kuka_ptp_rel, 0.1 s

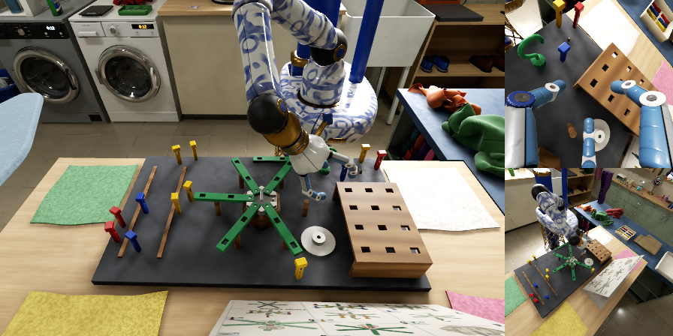R joints 59 50 53 96 -2 67 -26, 483 -41 128, -12 63 -77, 97 23 3, 78, tips 0 -47 147, 39 23 147, -42 24 147. Torso joints 532. Base. Camera 965 -214 614, -73 -2 -69, -2 100 -1

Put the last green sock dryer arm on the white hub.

PTP_REL {A1 1.43, A2 -3.53, A3 -0.66, A4 3.39, A5 -0.42, A6 -1.62, A7 4.87}
GRIP(60.0)
SET_thumb({thumb_x 0.0, thumb_y 4.3, thumb_z 0.0})
SET_index({index_x -3.0, index_y -1.7, index_z 0.0})
SET_middle({middle_x 2.7, middle_y -1.4, middle_z -0.1})
